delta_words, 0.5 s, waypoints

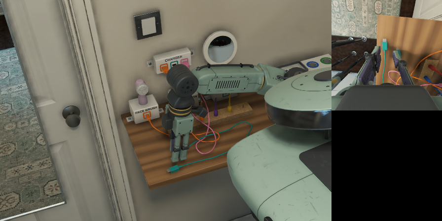R -54 942 969, -14 99 -6, -38 0 92, 31. Base. Camera 1012, -6 63 78, 100 9 0

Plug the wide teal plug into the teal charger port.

R right 2 down 10 near 7 ccw 1 B500500500
